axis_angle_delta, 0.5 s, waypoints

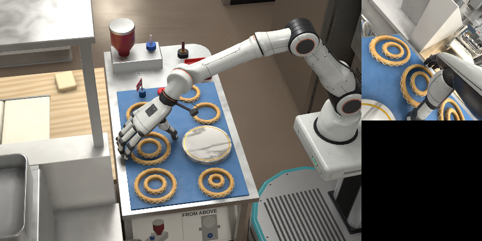R 792 -14 942, 1 0 -100, 97 26 1, 136, tips 21 -31 165, 30 164 167, 6 166 168, -18 166 162, -40 163 134. Base. Camera 1013 1255 2384, -18 -68 -71, -97 24 1

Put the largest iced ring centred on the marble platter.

position: 0.0 0.0 -0.7; thumb: 0.0 0.0 0.0; index: 0.0 0.0 0.0; middle: 0.0 0.0 0.0; ring: 0.0 0.0 -0.1; little: 0.0 0.0 0.0
base: 0.0 0.0 0.0
